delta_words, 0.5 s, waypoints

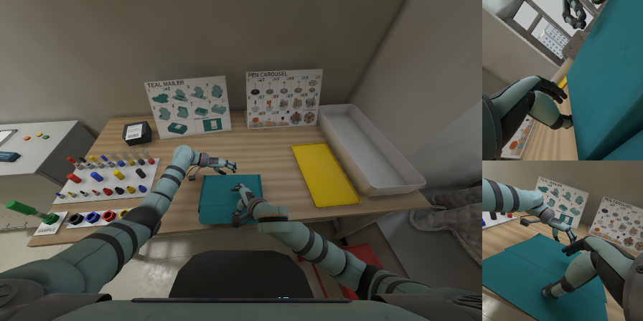R -25 533 237, -50 86 7, -3 -10 99, 77, tips 13 -3 104, 18 86 105, 4 88 105. L -54 603 411, 47 88 6, -88 47 -1, 36, tips 13 -15 104, 18 -63 105, 4 -64 105. Base. Head 0 49. Camera 664, 0 78 62, 100 0 0

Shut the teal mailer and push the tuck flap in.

R left 5 down 19 near 5 tipnear 2 open 1t499499500i500502500m500500500 L left 2 near 6 cw 1 open 1t500500500i500500500m500500500 B500500500
